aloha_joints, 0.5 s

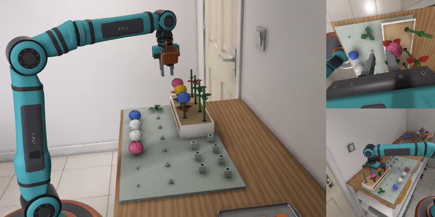R joints -28 3 87 -1 90 109, 610 294 195, 0 -1 -100, 99 16 0, 30. Camera 572 -1054 595, 1 92 -39, 100 -3 -7
[-0.496, 0.045, 1.518, -0.009, 1.577, 1.910, 0.27]

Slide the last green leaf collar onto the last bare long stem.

[-0.576, -0.012, 1.782, -0.006, 1.369, 1.916, 0.27]
